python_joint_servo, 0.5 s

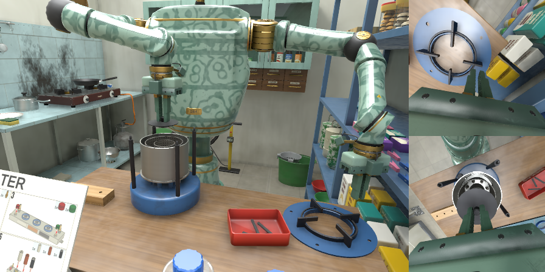R joints 100 23 -107 121 -117 89 -95, 331 -61 278, 0 0 -100, 25 97 0, 14. L joints 81 72 -120 84 104 -54 43, 375 512 97, 4 0 -100, -27 96 -1, 8. Torso joints 453. Base. Camera 1066 169 463, -94 -13 -30, -14 99 2
right.servo_j([1.745, 0.410, -1.866, 2.106, -2.048, 1.547, -1.656])
right.gripper.move(0.014)
left.servo_j([1.408, 1.263, -2.089, 1.470, 1.815, -0.950, 0.757])
left.gripper.move(0.008)
torso.move(0.453)
base.move(0.000, 0.000, 0.000)

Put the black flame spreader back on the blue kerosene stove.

right.servo_j([1.698, 0.391, -1.906, 2.087, -2.101, 1.511, -1.632])
right.gripper.move(0.006)
left.servo_j([1.330, 1.202, -2.086, 1.388, 1.817, -0.864, 0.717])
left.gripper.move(0.085)
